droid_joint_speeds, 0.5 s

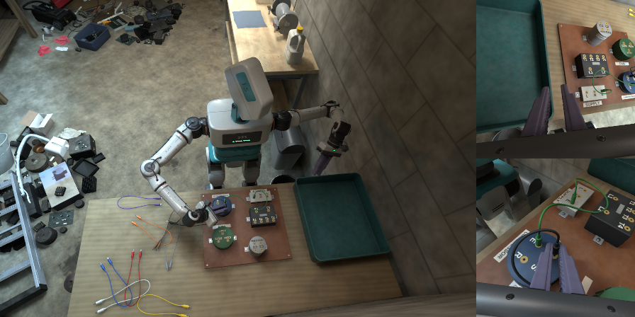R joints 87 48 -101 87 -41 73 87, 418 -121 84, -36 66 -66, 88 48 0, 11. L joints 102 104 -69 124 -64 85 31, 354 365 272, 44 -36 -82, -1 -92 40, 20. Torso joints 375. Base. Camera 892 -193 1411, -50 12 -86, 15 99 6

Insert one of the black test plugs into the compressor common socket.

[-0.05, -0.01, -0.01, -0.04, -0.01, -0.01, -0.05, 1.00, 0.00, 0.00, 0.00, 0.00, 0.00, 0.00, 0.00, 0.84, 0.000, 0.000, 0.000, 0.000]
